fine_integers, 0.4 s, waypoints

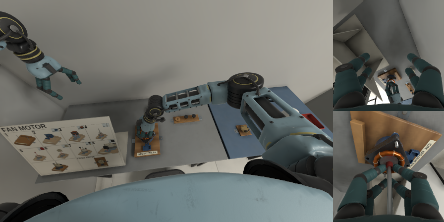R 360 90 893, -10 41 -90, -97 -24 0, 11, tips 18 -12 131, 19 15 131, -19 7 131, -19 -5 131. L 519 370 1109, 0 0 -100, 85 -53 0, 78, tips 19 47 131, 19 -47 131, -19 -47 131, -19 48 131. Base. Head -8 57. Camera 123 -8 1456, 53 -8 -84, -14 -99 0
35999,8984,89343,-22260,17421,4980,1079,1835,-1154,13081,1857,1546,13099,-1857,698,13062,-1857,-494,13061,51892,36999,110933,27482,15181,-16,7839,1871,4721,13123,1857,-4738,13146,-1857,-4743,13084,-1857,4777,13109,0,0,0,-1385,9984

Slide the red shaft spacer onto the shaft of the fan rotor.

35999,8984,88943,-22365,17436,4975,0,1836,-691,12921,1857,849,12842,-1857,154,12803,-1857,246,12734,51837,36603,110733,27486,15184,-15,7920,1871,4769,13093,1857,-4762,13098,-1857,-4777,13081,-1857,4748,13065,2,6,0,-1383,9983
